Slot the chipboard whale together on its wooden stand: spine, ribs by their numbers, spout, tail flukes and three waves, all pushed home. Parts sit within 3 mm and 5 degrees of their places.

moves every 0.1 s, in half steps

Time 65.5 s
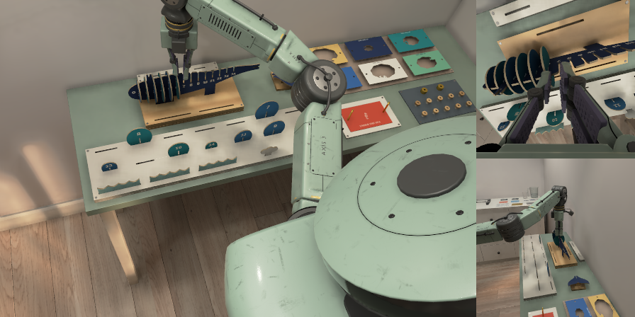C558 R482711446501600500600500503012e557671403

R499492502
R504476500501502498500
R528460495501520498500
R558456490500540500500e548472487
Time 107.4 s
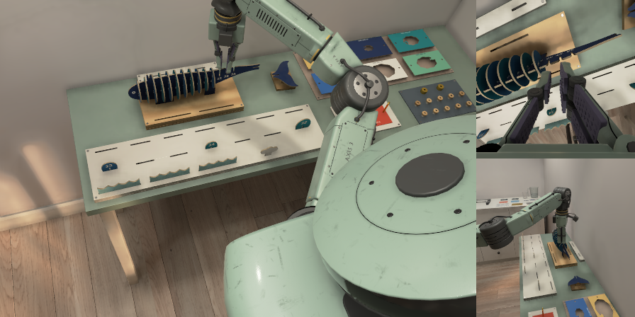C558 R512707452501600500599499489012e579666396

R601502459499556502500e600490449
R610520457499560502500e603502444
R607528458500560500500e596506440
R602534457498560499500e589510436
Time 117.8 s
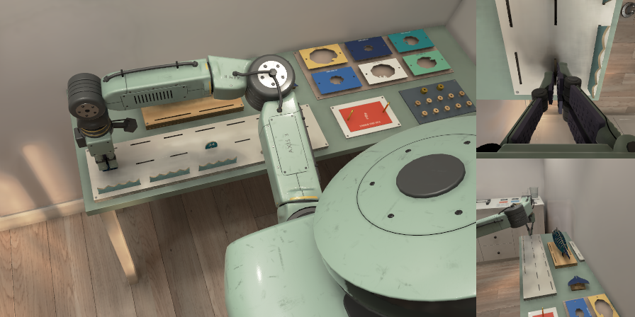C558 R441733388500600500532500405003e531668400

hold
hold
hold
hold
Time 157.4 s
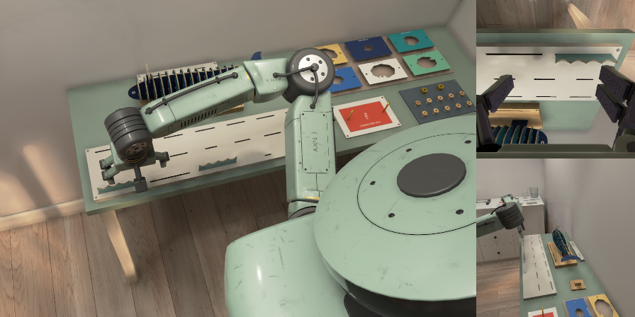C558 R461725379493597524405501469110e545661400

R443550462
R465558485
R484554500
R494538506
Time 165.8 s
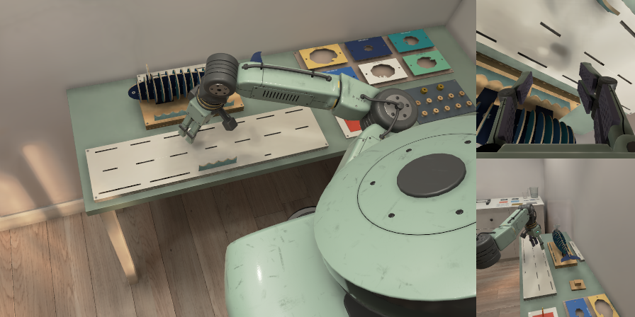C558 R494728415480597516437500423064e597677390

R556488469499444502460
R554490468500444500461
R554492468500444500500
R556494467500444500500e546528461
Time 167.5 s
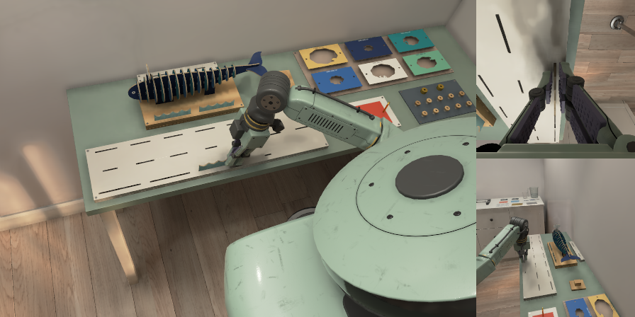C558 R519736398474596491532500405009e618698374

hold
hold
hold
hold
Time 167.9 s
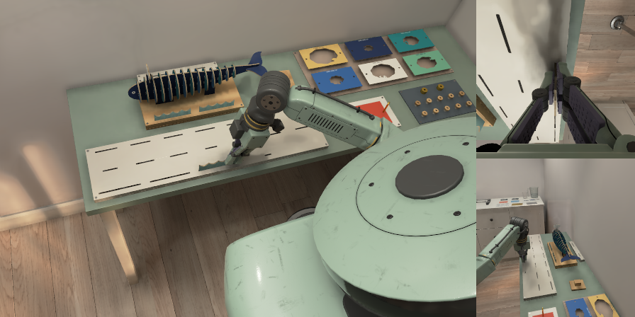C558 R519736398474596491532500405003e618698374

hold
R500498500
R500484500
R499466502
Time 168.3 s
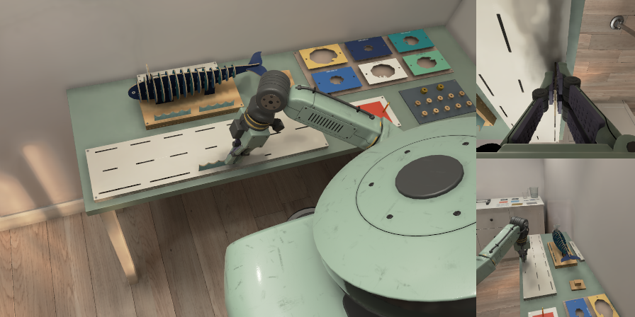C558 R519735398474596491532500405002e617697374

R496442512
R489424528
R480420555498500499500e464444537
R470424577e450442546
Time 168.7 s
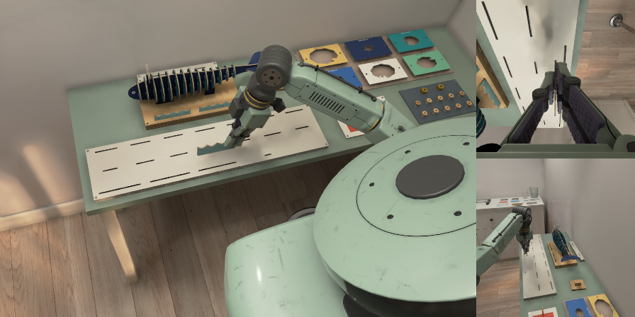C558 R517722402474596491531500405002e613689379

R465434590e439450549
R462440600500500500500e432460550
R460450603500500500500e427462547
R460456603500500500500e422464544
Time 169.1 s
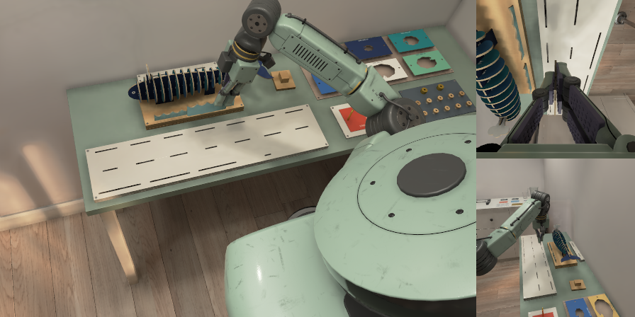C558 R508707425475596489532497405002e598679390

R459462605e416468541
R459468610e409468538
R458476611501502498500
R458486611
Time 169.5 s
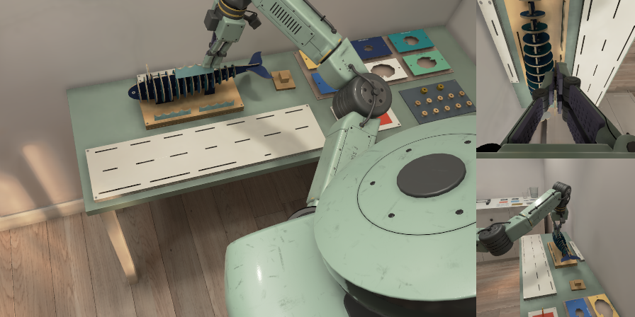C558 R500699448475596487532496405002e577672399

R460506608
R465528599503500499500
R477564563e441518512
R492600523e506544510
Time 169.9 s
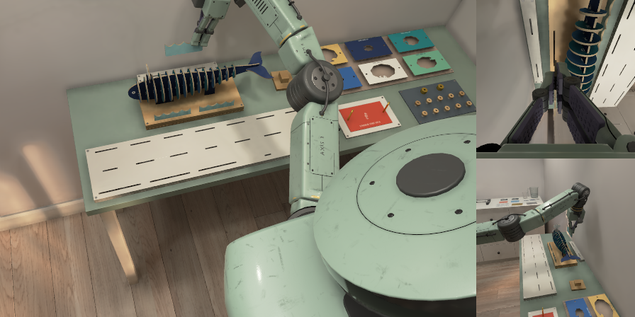C558 R492702466475596486532495405002e555673403

R504610500e542558507
R505602491e541556504
R503580490e532544499
R502560492e521534500
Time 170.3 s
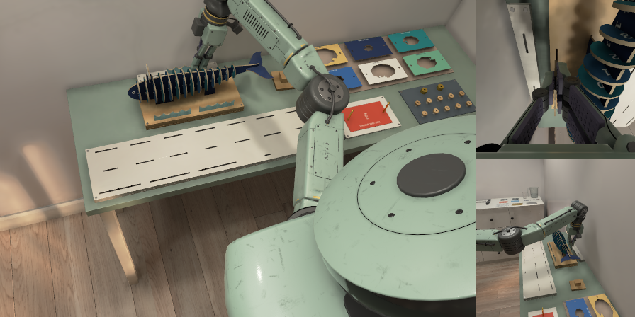C558 R493726466475596488532496405002e563684404

R502532496e509518500
R503512499
hold
hold
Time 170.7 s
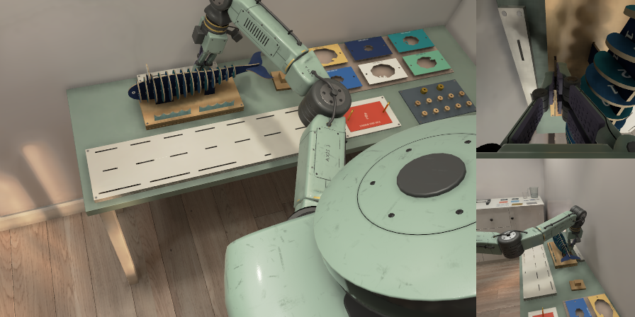C558 R493730465475596488532497405002e565686404

R499504502497500505500
R501508503496500507500
R501508503497500505500
R500504500
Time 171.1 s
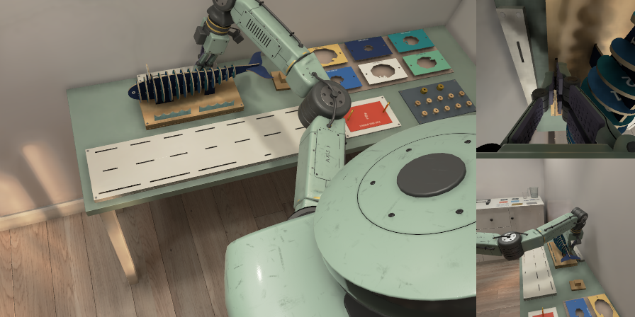C558 R493731466472595486532496405002e565688404

R500502496
R503504495
hold
R504504500
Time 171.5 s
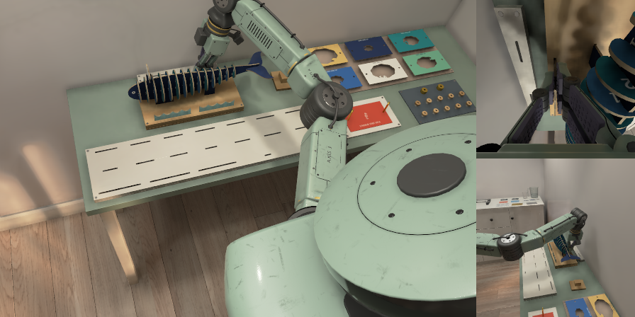C558 R493732465471595487532497405002e566689404

R502510501500500496500
R500514500502500492500
hold
R500506500500500496500
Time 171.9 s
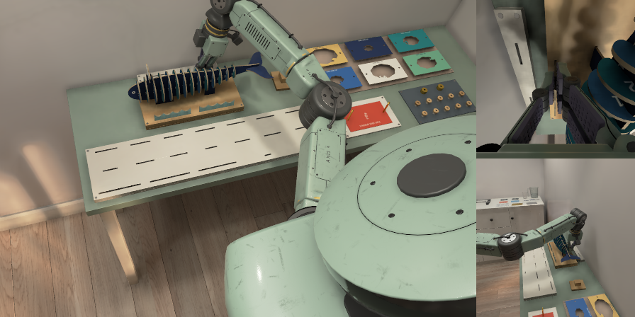C558 R493733465474596488532497405002e566689404

hold
hold
R500512500
R498518499500500496500
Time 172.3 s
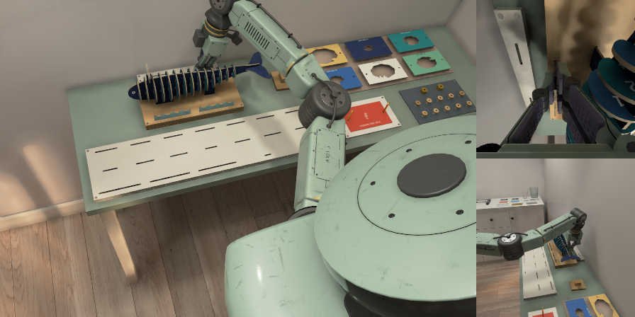C558 R493733465474596488532496405002e565689404

R498522499
R498522499
R500518500
hold
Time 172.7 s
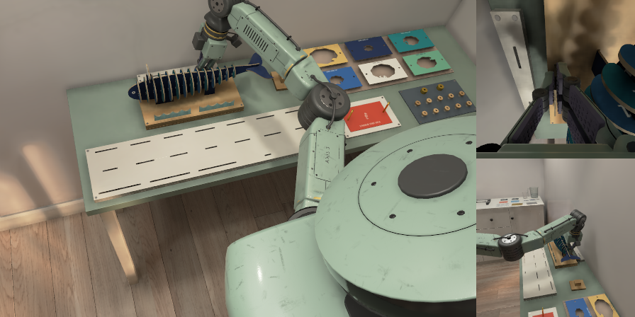C558 R493735465475596488532496405002e565690404

R499508502497502496500
R497504501494502494500
R497502501
hold
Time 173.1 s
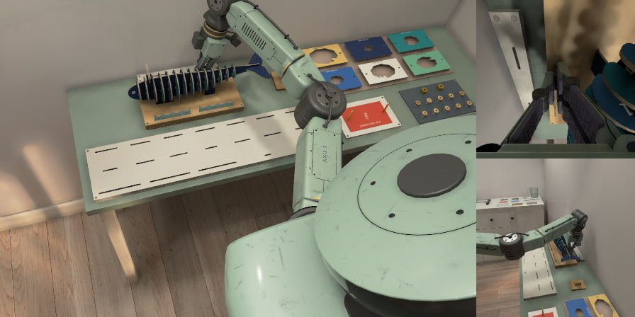C558 R493735465476596486532494405002e563690404

hold
R497502501499500497510
R497502501499500497506
hold
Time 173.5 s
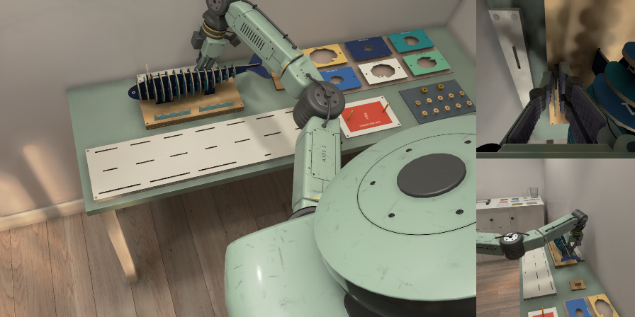C558 R493736465477596485532493406012e562689404

hold
R502490501
R500472504
R497444505e487462500
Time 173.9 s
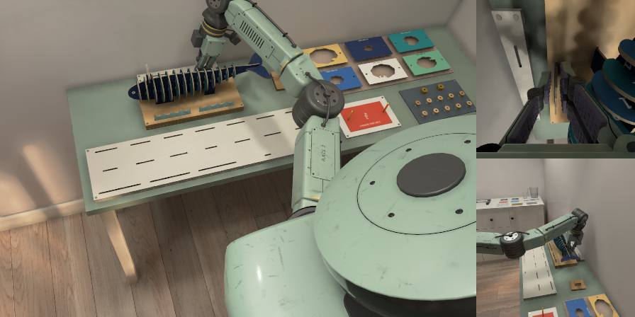C558 R493733466477596485532493405012e561688404

R496416507
R499396506
R498390504
R498400499499516497500
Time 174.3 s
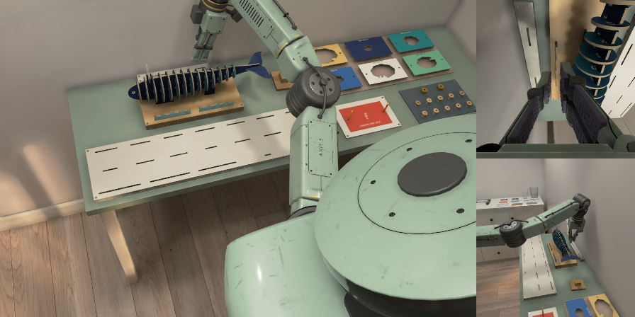C558 R492713467477596485532493405012e555677404

R493424492499542490500e492450489
R489450487500566484500e506458489
R482466483500580479500e504466488
R477476479498588478500e494468490
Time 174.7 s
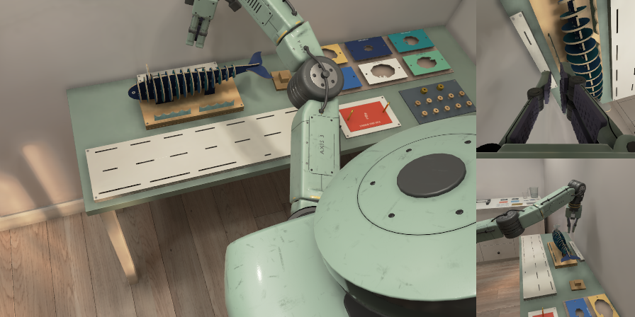C558 R490701465482598492496492400012e555667402

R476484478499590481500e486468492
R478490477500590479500e479474493
R480496478498590478500e468476492
R483498484500570484500
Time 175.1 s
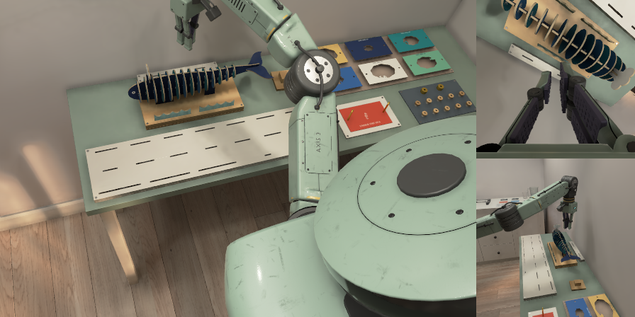C558 R485697460497600500429498429012e550661400

R494500494499534493500
R501500498
hold
hold
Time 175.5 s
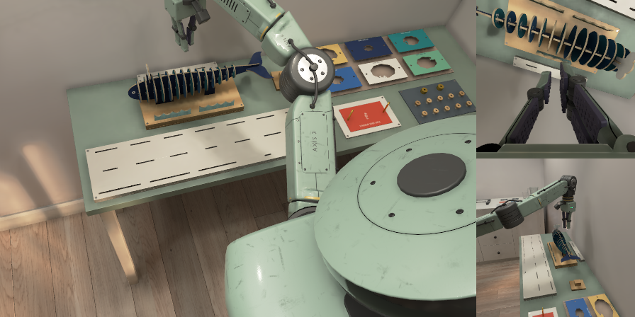C558 R484697459500600500419500441012e548660400

R512478465500500500540
R523456428500500500540
R533456404500500500540e584468479
R536472392498500499540e588472475
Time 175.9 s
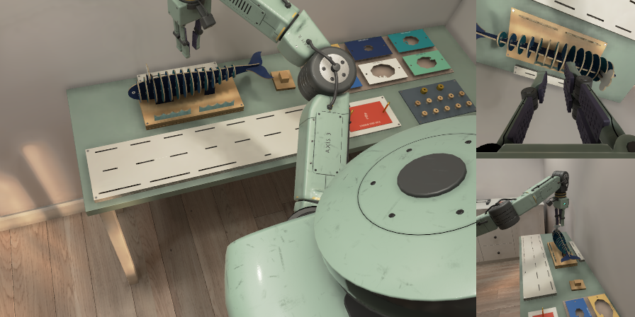C558 R488691446500600501419500441028e560656397

R537490388e587482474
R537500388e580490475
R532506403e567496477
R527506421e552498480
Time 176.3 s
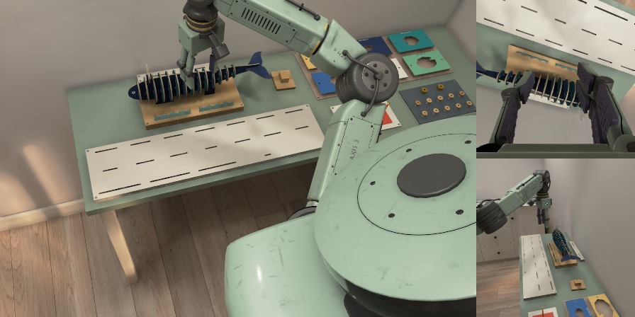C558 R495690426500600501419501441059e577653392

R515504456
hold
hold
R500500500
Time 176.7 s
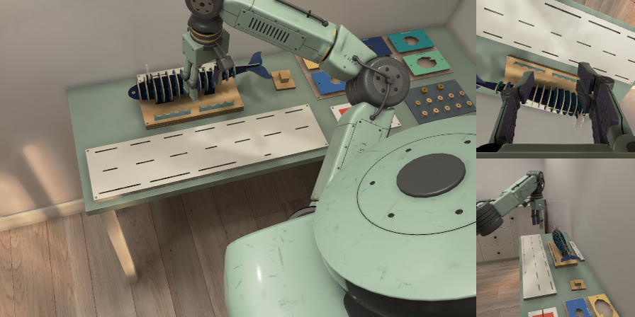C558 R498691418500600500419500441060e580653391

hold
hold
hold
hold
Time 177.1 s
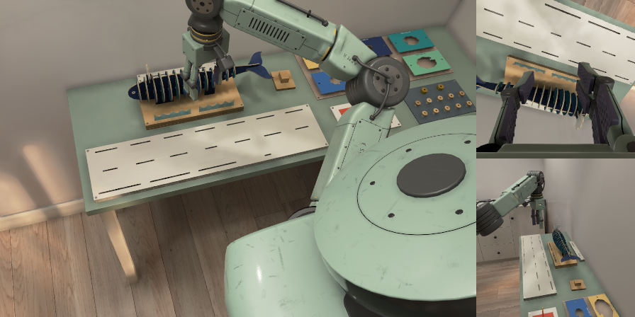C558 R498690418500600500419500441060e580653391

hold
hold
hold
hold
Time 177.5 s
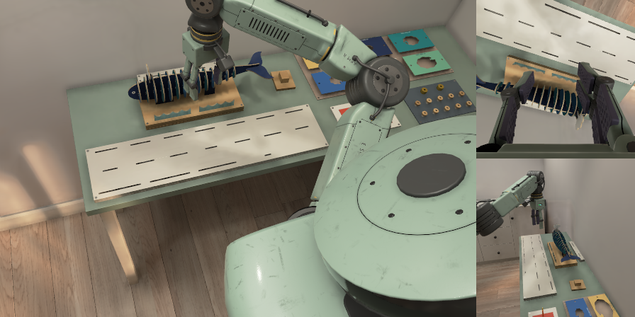C558 R498690418500600500419500441060e580653391

done
